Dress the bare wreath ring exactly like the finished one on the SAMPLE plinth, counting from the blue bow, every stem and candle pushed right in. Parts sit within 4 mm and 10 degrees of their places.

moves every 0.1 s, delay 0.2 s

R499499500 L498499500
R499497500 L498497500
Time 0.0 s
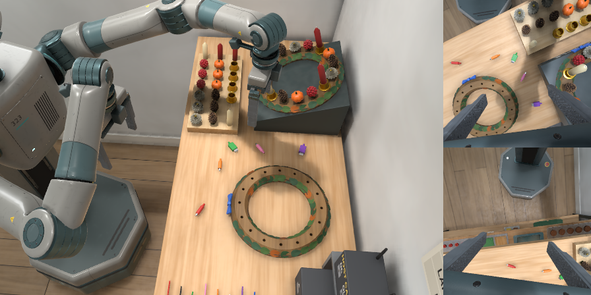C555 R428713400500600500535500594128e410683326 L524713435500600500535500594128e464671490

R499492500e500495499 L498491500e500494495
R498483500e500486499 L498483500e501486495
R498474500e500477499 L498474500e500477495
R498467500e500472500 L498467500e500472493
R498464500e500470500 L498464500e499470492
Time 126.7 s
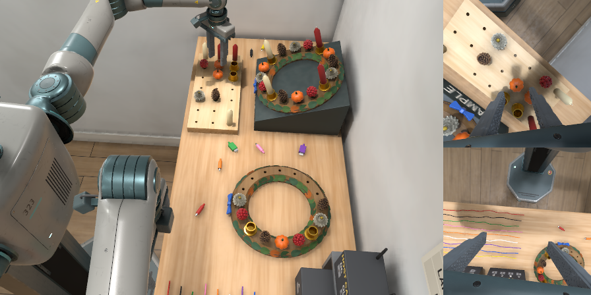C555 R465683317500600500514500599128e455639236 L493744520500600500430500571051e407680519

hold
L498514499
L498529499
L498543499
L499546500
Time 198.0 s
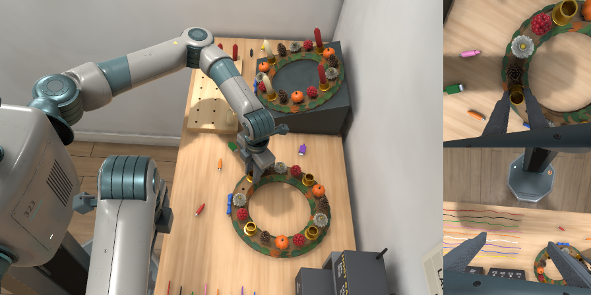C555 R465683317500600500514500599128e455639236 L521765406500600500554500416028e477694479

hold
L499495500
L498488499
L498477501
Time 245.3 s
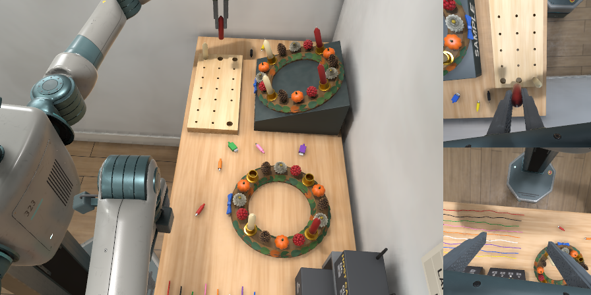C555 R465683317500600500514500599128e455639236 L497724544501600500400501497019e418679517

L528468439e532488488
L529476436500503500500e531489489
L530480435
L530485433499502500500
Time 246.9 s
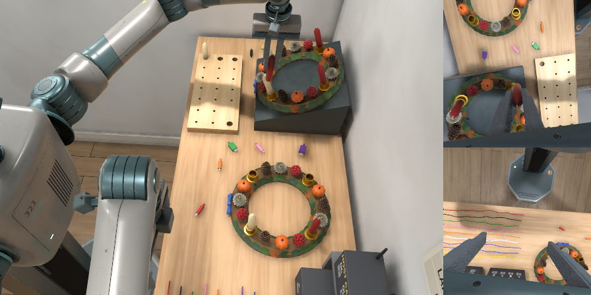C555 R465683317500600500514500599128e455639236 L535705465500600501400500508019e460664495

L531505432
L531508432500503500500
L530511433
L530515434500502499500
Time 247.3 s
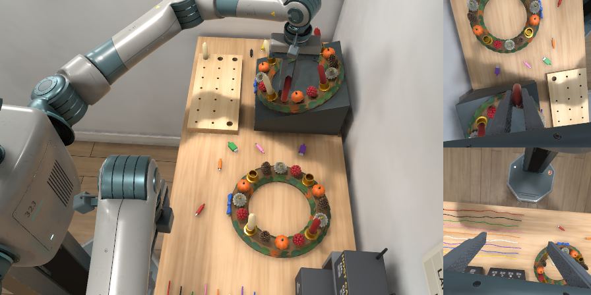C555 R465683317500600500514500599128e455639236 L546705444499600500401499510019e473661482

L529521436500502499500
L528528439500503499500
L526535442
L522545450500503499500
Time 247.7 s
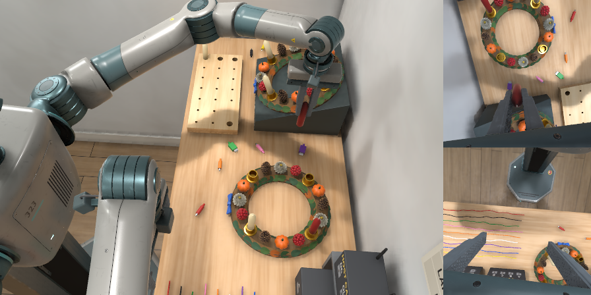C555 R465683317500600500514500599128e455639236 L554709426499600500401499512019e484661466

L518552459
L512552473
L506545484499501499500
L502529493
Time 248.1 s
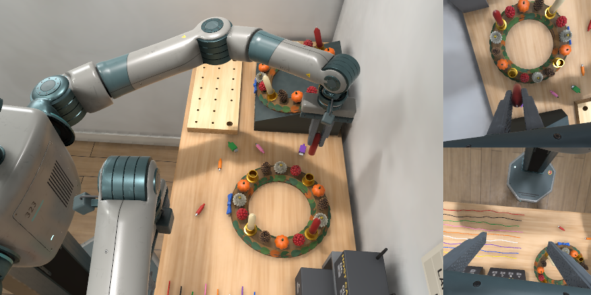C555 R465683316500600500514500599128e455639236 L563721408499600501401499515019e492667451

hold
hold
L498500499
hold
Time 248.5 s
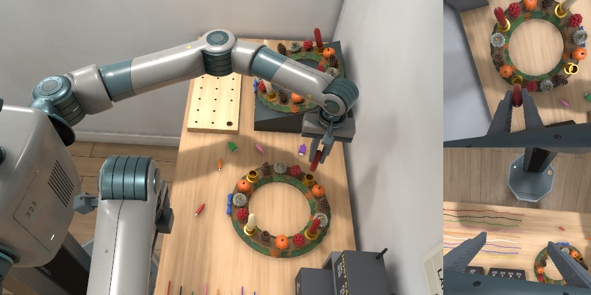C555 R465683316500600500514500599128e455639236 L566735403500600500401500516019e494673449

hold
L498512500e501503497
L498524500e501509498
L498530501e502515498
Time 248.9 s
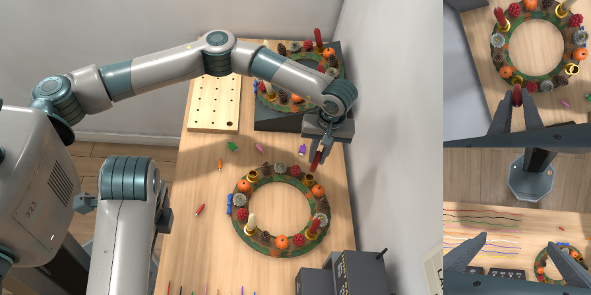C555 R465683316500600500514500599128e455639236 L565735403500600500401500516019e494674449

L499527500e501515498
L498522500
L498517500
hold
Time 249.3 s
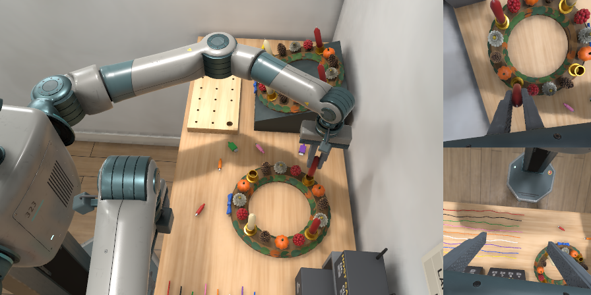C555 R465683316500600500514500599128e455639236 L565743403500600500401500516019e494677450

L498504500
hold
L499500499
hold
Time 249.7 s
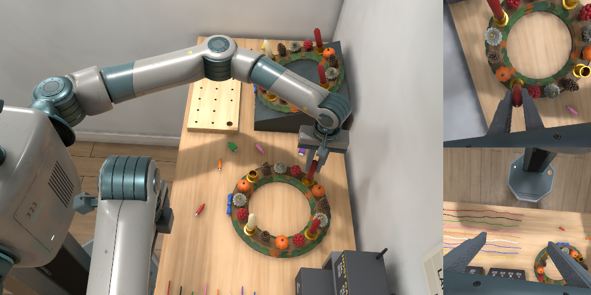C555 R465683316500600500514500599128e455639236 L565748403500600500401500516019e493679450

hold
hold
L498505500
L498511500
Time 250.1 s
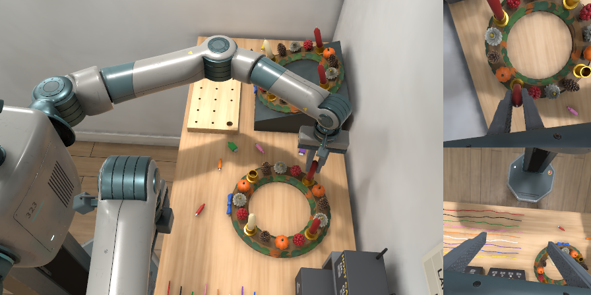C555 R465683316500600500514500599128e455639236 L565748403500600500401500516019e494679450

L498514500
L499512500
L499507500
hold
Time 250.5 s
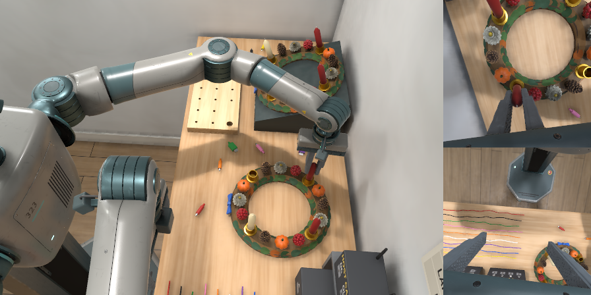C555 R465683316500600500514500599128e455639236 L565751403500600500401500516019e494680450

hold
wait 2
L499502499
L499503499
hold
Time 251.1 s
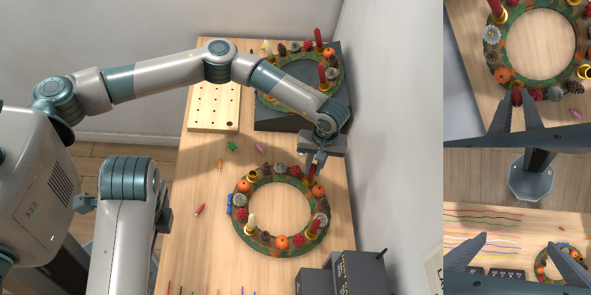C555 R465683316500600500514500599128e455639236 L565752403500600500401500516019e494681450

hold
L498501500500500500514
L498499500
L499498500
L499494500
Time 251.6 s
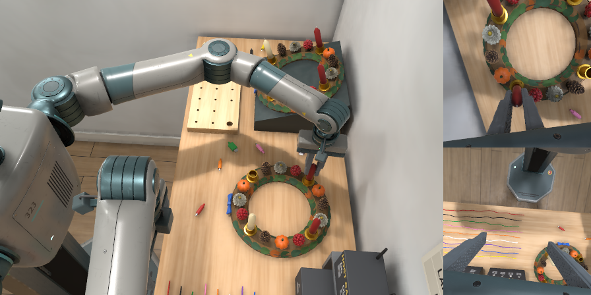C555 R465683316500600500514500599128e455639236 L565753403500600500401500516027e494681450

L498486499
L498476499
L499458499
L496445501
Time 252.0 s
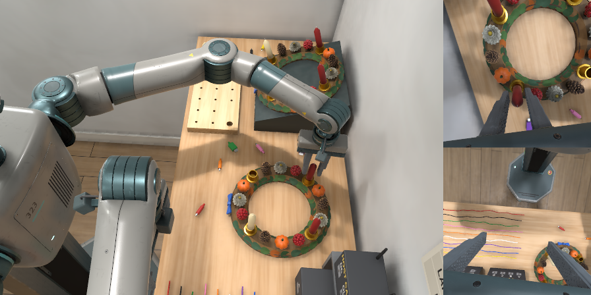C555 R465683316500600500514500599128e455639236 L565752403500600500401500516033e494681450

L482446510500499500500
L465458522
L451475534500498500500
L443488541500498500500
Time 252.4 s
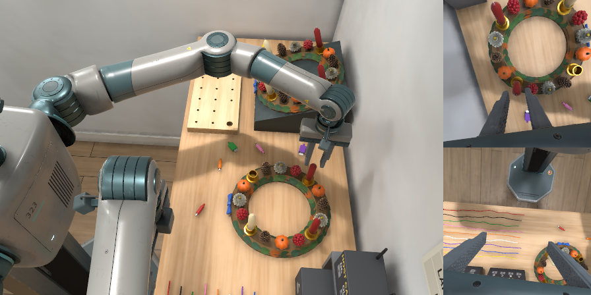C555 R465683316500600500514500599128e455639236 L565740403500600500401500516033e493674451

L440495544500497501500
L439499545500497501500
L440500547500497501500
L441500549
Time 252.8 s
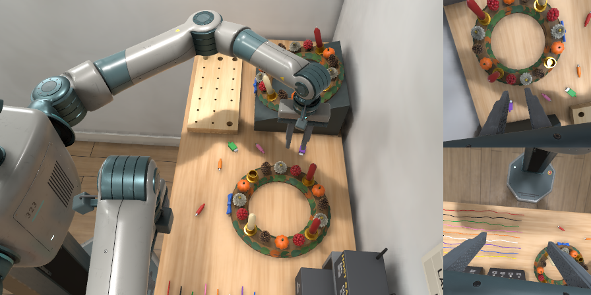C555 R465683317500600500514500599128e455639236 L551732413501600500401501514033e483672470

L443500552500498501500e452504552
L445499553500497502500e449503549
L447500555e448503545
L449500556500497501500
